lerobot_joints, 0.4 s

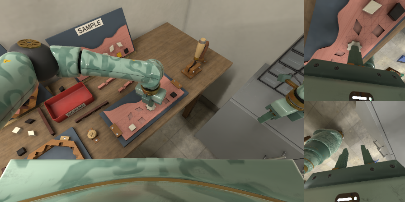R joints 86 90 -107 121 100 -82 39, 303 -432 113, -1 0 -100, 30 -95 -1, 38. L joints 78 11 -106 91 98 -85 83, 396 5 50, 1 0 -100, -45 -89 -1, 0. Torso joints 426. Base. Head 0 60. Camera 105 0 586, 50 0 -87, 0 -100 0
{"right_j1.pos": 85.6, "right_j2.pos": 90.1, "right_j3.pos": -107.5, "right_j4.pos": 120.8, "right_j5.pos": 100.4, "right_j6.pos": -81.7, "right_j7.pos": 38.8, "right_grip.pos": 35, "left_j1.pos": 78.3, "left_j2.pos": 10.6, "left_j3.pos": -106.3, "left_j4.pos": 90.6, "left_j5.pos": 98.0, "left_j6.pos": -85.1, "left_j7.pos": 83.1, "left_grip.pos": 0, "t1.pos": 425.6, "forward.pos": 0.0, "left.pos": 0.0, "turn_left.pos": 0.0, "pan.pos": 0.0, "tilt.pos": 60.2}

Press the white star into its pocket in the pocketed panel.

{"right_j1.pos": 85.6, "right_j2.pos": 90.0, "right_j3.pos": -107.5, "right_j4.pos": 120.5, "right_j5.pos": 100.5, "right_j6.pos": -81.7, "right_j7.pos": 38.7, "right_grip.pos": 35, "left_j1.pos": 77.0, "left_j2.pos": 10.1, "left_j3.pos": -106.5, "left_j4.pos": 88.9, "left_j5.pos": 96.8, "left_j6.pos": -84.2, "left_j7.pos": 82.0, "left_grip.pos": 0, "t1.pos": 425.6, "forward.pos": 0.0, "left.pos": 0.0, "turn_left.pos": 0.0, "pan.pos": 0.0, "tilt.pos": 60.2}
